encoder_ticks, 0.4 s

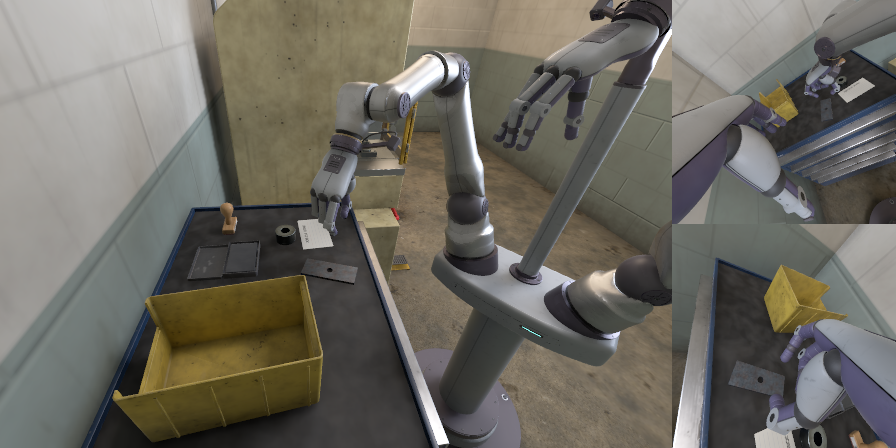R joints -4 5 98 -13 44 -12, 478 -320 1073, -4 -1 -100, 96 29 -4, 23, tips 17 19 124, 26 83 126, 6 35 95, -11 30 85. L joints -69 17 67 -29 84 34, 316 -58 1301, 0 0 -100, -87 50 0, 106, tips 17 12 136, 28 -115 137, 6 -116 138, -18 -116 134. Camera 864 33 1437, -61 -56 -57, -70 72 4
2008,2109,3168,1899,2550,1908,23,17,19,124,26,83,126,6,35,95,-11,30,85,1264,2242,2816,1715,2998,2431,106,17,12,136,28,-115,137,6,-116,138,-18,-116,134

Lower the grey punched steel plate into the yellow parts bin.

2061,2191,3178,1998,2463,1731,31,17,15,123,26,87,124,5,36,99,-11,31,88,1264,2242,2815,1716,2999,2431,106,17,12,136,28,-115,137,6,-116,138,-18,-116,134
